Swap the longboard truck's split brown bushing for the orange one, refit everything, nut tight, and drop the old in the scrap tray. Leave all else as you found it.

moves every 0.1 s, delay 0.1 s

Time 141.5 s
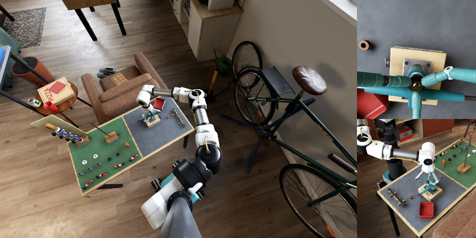C565 R440773378500600500401500488017t500485667i513508667m488508667e526681363

R500498499500431500500t500499500i502501500e499493502
R500499499500427500500m499500500
R500499499500426500500m499500500
R500499498500425500500t500500501m499500500
R500499499500425500500m499500500
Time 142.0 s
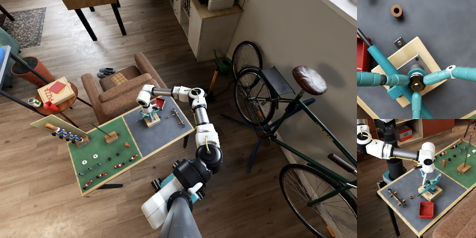C565 R440773378500600500452500412024t500481667i516509667m485509667e526679364

R500498499500425500500
R500498499501425500500
R500498498501425500500
R500498498500425500500
R500498498500425500500
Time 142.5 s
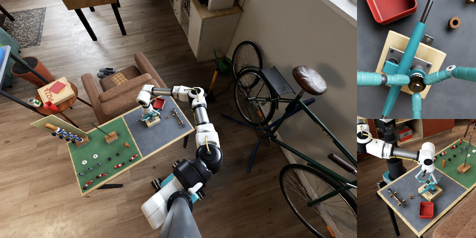C565 R440773378500600500549500413025t500481668i516509667m484509667e526678364

R500499499500425500500
R500499499500425500500
R500499499500425500500e500495501
R500498499500425500500
R499498499500425500500
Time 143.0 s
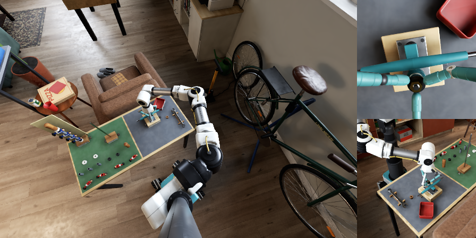C565 R440773378500600500600500496025t500481668i516509667m484509667e525677364

R500499498500427500500
R500499498500434500500
R500499499500445500500
R500498499500463500500
hold
